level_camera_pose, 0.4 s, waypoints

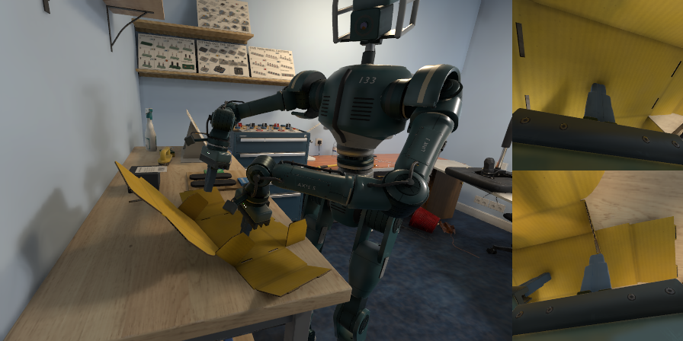R -132 283 718, -19 97 -14, -58 0 82, 0. L -12 372 614, -17 96 24, -54 -29 79, 0. Base. Camera 1267, 2 29 96, 100 -5 0
R467571430481597486442500582000 L497593404483596524446471579000 B500500500

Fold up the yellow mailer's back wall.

R488569444492600494442500582000 L497597404484596523445472579000
